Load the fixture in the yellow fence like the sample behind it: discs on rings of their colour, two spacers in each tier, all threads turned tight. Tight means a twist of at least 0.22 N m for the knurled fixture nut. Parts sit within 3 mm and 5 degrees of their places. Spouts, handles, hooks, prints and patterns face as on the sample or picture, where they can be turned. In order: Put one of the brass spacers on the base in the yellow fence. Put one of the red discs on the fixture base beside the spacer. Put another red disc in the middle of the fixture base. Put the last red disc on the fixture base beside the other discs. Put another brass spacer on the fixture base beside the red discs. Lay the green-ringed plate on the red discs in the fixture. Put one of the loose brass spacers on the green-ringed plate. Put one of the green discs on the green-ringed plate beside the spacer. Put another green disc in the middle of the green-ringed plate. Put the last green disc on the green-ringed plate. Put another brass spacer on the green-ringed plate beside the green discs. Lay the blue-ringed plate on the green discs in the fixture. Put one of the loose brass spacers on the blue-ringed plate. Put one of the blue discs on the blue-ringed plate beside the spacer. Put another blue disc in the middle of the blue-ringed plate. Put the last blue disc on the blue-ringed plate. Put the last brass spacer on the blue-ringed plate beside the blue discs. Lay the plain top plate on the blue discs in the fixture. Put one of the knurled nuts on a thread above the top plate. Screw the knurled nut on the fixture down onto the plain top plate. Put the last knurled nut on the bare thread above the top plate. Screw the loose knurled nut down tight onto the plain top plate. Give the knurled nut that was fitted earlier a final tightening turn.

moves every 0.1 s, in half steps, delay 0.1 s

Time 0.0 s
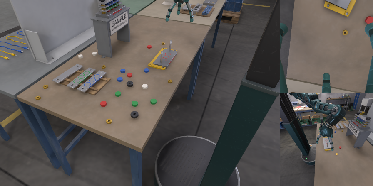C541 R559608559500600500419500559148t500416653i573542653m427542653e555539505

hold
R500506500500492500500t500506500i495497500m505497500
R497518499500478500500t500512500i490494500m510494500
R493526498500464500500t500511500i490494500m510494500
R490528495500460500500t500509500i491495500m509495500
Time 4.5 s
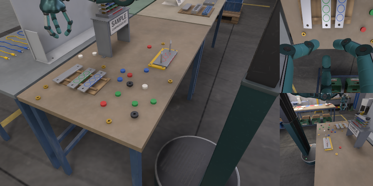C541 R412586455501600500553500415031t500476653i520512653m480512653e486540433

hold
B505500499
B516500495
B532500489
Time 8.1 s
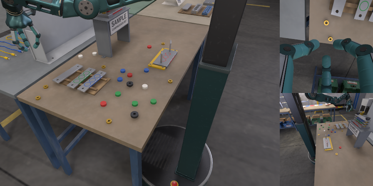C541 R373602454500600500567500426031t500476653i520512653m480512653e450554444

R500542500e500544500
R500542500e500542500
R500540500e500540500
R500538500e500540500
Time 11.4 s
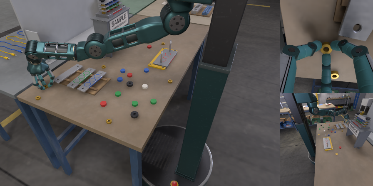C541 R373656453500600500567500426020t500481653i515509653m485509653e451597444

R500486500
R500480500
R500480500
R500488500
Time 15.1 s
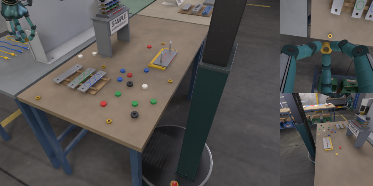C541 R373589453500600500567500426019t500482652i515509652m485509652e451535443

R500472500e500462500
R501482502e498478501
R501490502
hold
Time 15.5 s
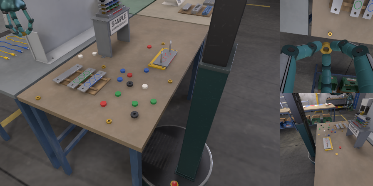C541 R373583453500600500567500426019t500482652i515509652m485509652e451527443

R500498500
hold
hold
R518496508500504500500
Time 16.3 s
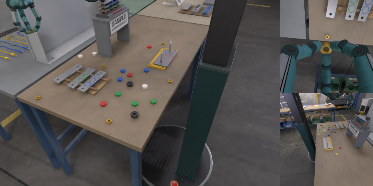C541 R382583458500600500562500422019t500482652i515509652m485509652e456540445

R602508550502520499500
R604512551501522497500
R604512549499522498500i494495497m506496497
R604514549499520498500i494495497m506496497
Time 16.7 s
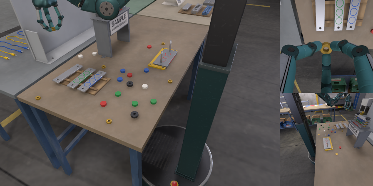C541 R403585468500600500550500413019t500482652i515509652m485509652e468558449

R602514552501520497500i494495497m506496497
R602516552501520497500i494495497m506496497
R604516551499522498500i494495497m506496497
R604516551499522498500i494495497m506495497
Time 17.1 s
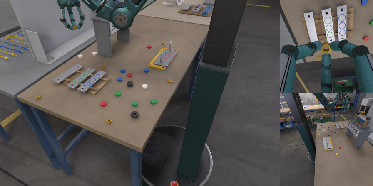C541 R424588478500600500537500407019t500482652i515509652m485509652e481569454

R602516552501520497500i494495497m506495497
R602518552502520499500i494495497m506495497
R602518550500520500500i494495497m506495497
R604518549499522498500i494495497m506495497
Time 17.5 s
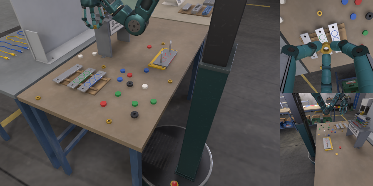C541 R446591488499600500523500403019t500482652i515509652m485509652e495577457

R602518550501522497500i494495497m506495497
R602520550501520497500i494495496
R602522550502520499500i494495496
R602522550500520500500i494495497m506495497
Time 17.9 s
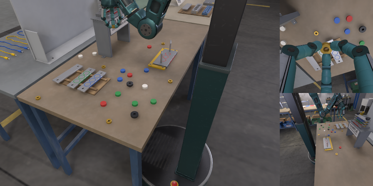C541 R467595499500600500509500400019t500482652i515509652m485509652e509583459

R601522548500520500500i494495497m506495497
R601522548501520497500i494495497m506495497
R601522548501520497500i494495497m506495497
R602524550501520497500i494495497m506495497
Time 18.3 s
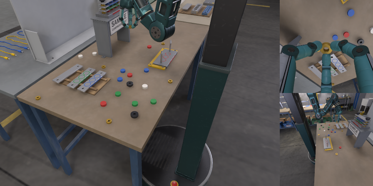C541 R488600509500600500494500400019t500482652i515509652m485509652e522585457

R602526550502520499500i494495497m506495497
R601528548502520499500i494495497m506495497
R599528548502520499500i494495497m506495497
R599530548502520499500i494495497m506495497
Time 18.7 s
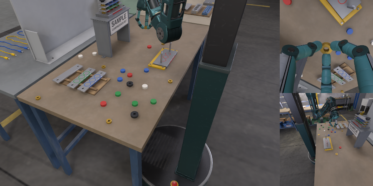C541 R509606518500600500480500402019t500482652i515509652m485509652e529586454

R599532548499520498500i494495497m506495497
R599534548499520498500i494495497m506495497
R597538549502520499500i494495497m506495497
R592544547502518499500i494495497m506495497
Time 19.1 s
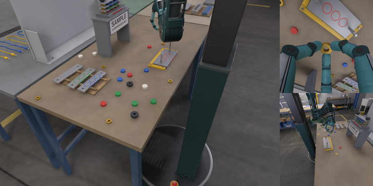C541 R529612528500600499466499406019t500482652i515509652m485509652e531586454

R584548541501516497500i494495497m506495497
R561548533501512497500i494495497m506495497
R537544520502508499500i494495497m506495496
R517528511i494495497m506495496
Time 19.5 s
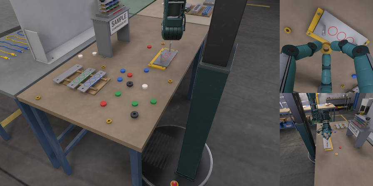C541 R545622536500600499456499410019t500482652i515509652m485509652e533586458

R503512503i494495497m506495497
R498502501501500497500i494495497m506495497
Ri494495497m506495497
Ri494495497m506495497
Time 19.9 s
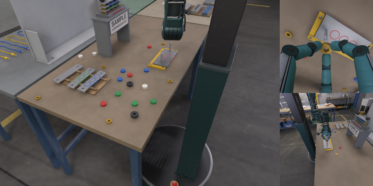C541 R546625536500600500455500411019t500482652i515509652m485509652e533586458

R500500500i494495497m506495497
R501514502i494495497m506495497
R499532503i494495497m506495497
R498538501i494495497m506495497
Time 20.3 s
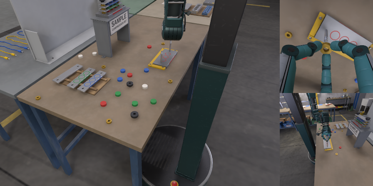C541 R546627537500600500455500411019t500482652i515509652m485509652e533586457

R498534501i494495497m506495497
R500528500i494495497m506495497
R500526500i494495497m506495497
R500536500i494495497m506495497
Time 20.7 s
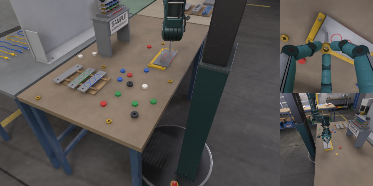C541 R546633537500600500455500410019t500482652i515509652m485509652e533586456

R500550500i494495497m506495497
R500562500i494495497m506495497
R500566500t500504498i495496497m505496497
R500558500t500502499i498498499m502498499
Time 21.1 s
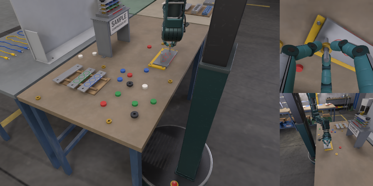C541 R546644537500600500455500411019t500482652i515509652m485509652e533586455

R500542500t500499500i501500500m499500500
R500522500t500499500
Rt500498500i502501500m498501500
Rt500498500i502501500m498501500
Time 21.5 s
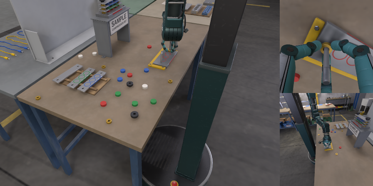C541 R546652537500600500455500411022t500480652i516510652m483510652e533586456

Rt500496500i504502500m496502500
hold
hold
R500480500
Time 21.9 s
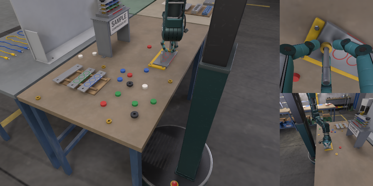C541 R546652537500600500455500411030t500476652i520511652m480511652e533586456

R500458500
R500430500
R500414500i501500500
R496418501m499500500
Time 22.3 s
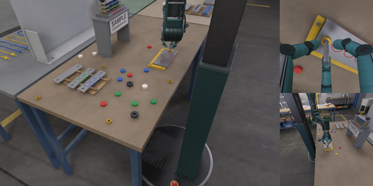C541 R546642537500600501455501411031t500476652i520512652m480512652e533586455

R489434506498502501500t500497500i503502500m497502500
R472460521498510501500
R448482538498516501500i502501500m498501500
R428502554500522500500
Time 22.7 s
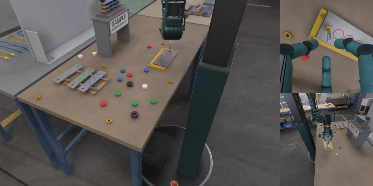C541 R542630540500600500451500413036t500474652i523513652m477513652e533586458

R416514561500526500500
R412526563500528500500
R416536561500526500500
R426548553501524502500
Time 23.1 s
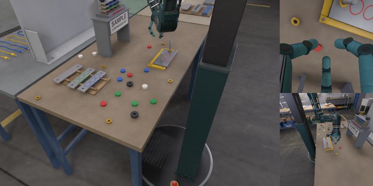C541 R525634552500600500436500423037t500473652i523513652m477513652e528583472

R439558544501520502500
R463558527500512500500
R481546513502506499500
R494526502
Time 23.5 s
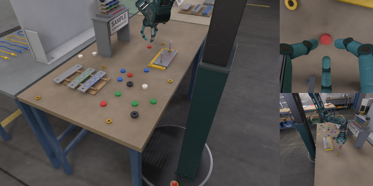C541 R514645560500600499428500431037t500473652i523513652m477513652e521577485

hold
hold
R500500500
hold
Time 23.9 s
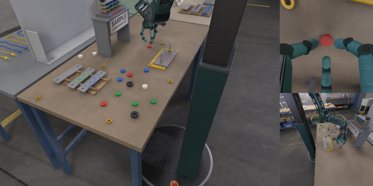C541 R514647560500600500427500431037t500473652i523513652m477513652e520577486

hold
R500512500
R500524500
R500536500
R501538502t500503500i498499500m502499500
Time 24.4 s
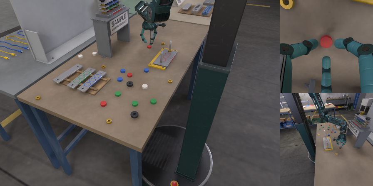C541 R514649560500600500427500431037t500473652i523513652m477513652e520576486

R500534500t500505500i496497500m504497500
R500524500
Rt500505500i496497500m504497500
R500502500t500505500i496497500m505497500
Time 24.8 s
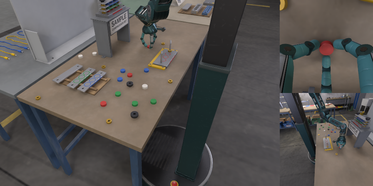C541 R514656560500600500427500431030t500477652i520512653m480512653e519575489

Rt500505500i498499500
Rt500502499i496498498m504498498
R500498500t500505497i492495496m507496496
R500482500t500504497i493496496
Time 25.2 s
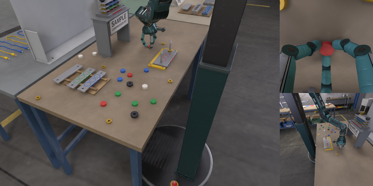C541 R514656560500600500427500431026t500480653i519511653m482511653e519575489

R500458500t500503499i495497498m505497498
R500430500t500503499
R501412497
R500410500t500504498m505497497
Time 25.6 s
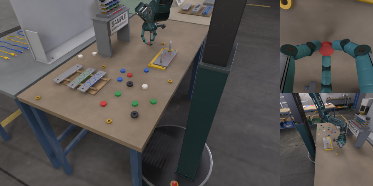C541 R514649560500600500427501431025t500480652i518510652m482510653e520576486

R503424497498502501500i494496497m506496497
R515444484498506501500t500505498
R534464464498512501500i493496497
R553480442500518500500
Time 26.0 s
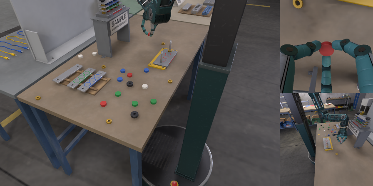C541 R515632559500600500426500432025t500480652i518510652m482510652e521578484

R566486426500524500500
R572494418500526500500
R572498418497526499500
R569506421497526499500
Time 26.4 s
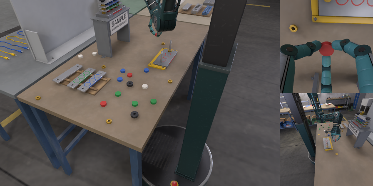C541 R527629545499600501417500444024t500480652i518510652m482510652e527583471

R563512429499524498500
R547522448500516500500
R529534468500510500500
R512556487
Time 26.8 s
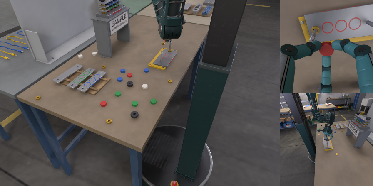C541 R540632531500600501409500458024t500480652i518510652m482510652e531586458

R505572496499502498500
R500568500
R498550501
R498526501
